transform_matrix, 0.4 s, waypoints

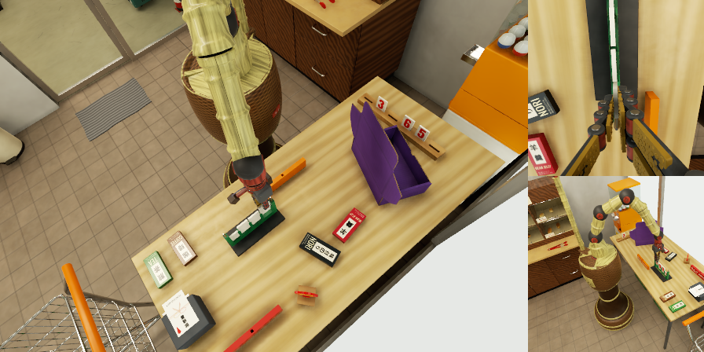R 372 -407 947, 0 0 -100, -92 40 0, 5. Base. Camera 669 -669 1870, -33 34 -88, 87 48 -14
matrix: -0.399 -0.917 -0.001 0.372 -0.917 0.399 -0.001 -0.407 0.001 0.001 -1.000 0.947; gripper: 0.005
base: 0.000 0.000 0.000

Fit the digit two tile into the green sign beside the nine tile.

matrix: -0.399 -0.917 -0.002 0.372 -0.917 0.399 0.000 -0.408 0.001 0.001 -1.000 0.936; gripper: 0.000
